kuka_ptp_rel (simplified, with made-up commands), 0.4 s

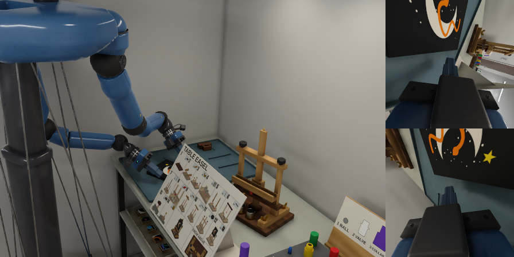R joints -16 27 52 -42 -95 -159, 556 -232 52, -3 -71 -71, 3 71 -71, 0. L joints -47 0 82 47 -36 24, 360 -220 51, 19 -83 -52, -3 -53 85, 0. Torso joints 727. Base. Camera -897 -1140 943, 79 47 -40, 53 -85 3

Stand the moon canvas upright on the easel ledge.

R: PTP_REL {A1 -0.05, A2 0.71, A3 -2.86, A4 0.12, A5 1.55, A6 1.48}
R: GRIP(0.4)
L: PTP_REL {A1 0.00, A2 0.23, A3 -1.85, A4 1.66, A5 1.08, A6 -2.04}
